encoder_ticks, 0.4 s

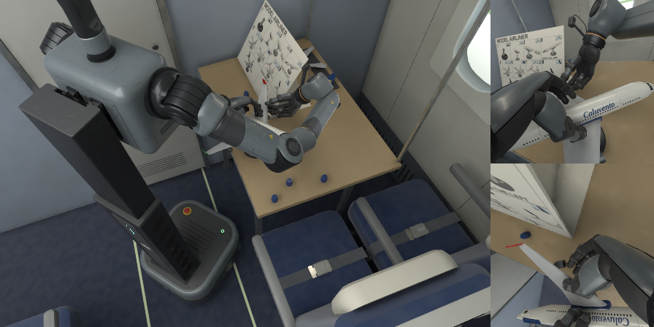R joints 14 50 -19 73 -88 89 -123, 459 -233 981, -41 88 -24, 25 -14 -96, 19, tips 17 30 123, 25 68 123, 6 63 125, -13 40 66. L joints 35 8 -88 106 -12 -81 110, 344 -225 1007, 6 -42 -90, -100 3 -8, 57, tips 17 -10 124, 27 -83 125, 6 -83 124, -13 -40 66. Torso joints 814. Base. Camera -321 -660 1939, 44 33 -84, 52 -85 -6
2206,2617,1829,2874,1049,3064,651,19,17,30,123,25,68,123,6,63,125,-13,40,66,2446,2142,1049,3256,1910,1126,3296,57,17,-10,124,27,-83,125,6,-83,124,-13,-40,66,814,0,0,2048

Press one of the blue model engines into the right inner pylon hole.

2242,2620,1825,2803,1055,3085,606,17,17,31,123,25,64,125,6,62,124,-13,40,66,2448,2149,1075,3316,1925,1078,3262,56,17,-10,124,27,-83,125,6,-83,124,-13,-40,66,814,0,0,2048
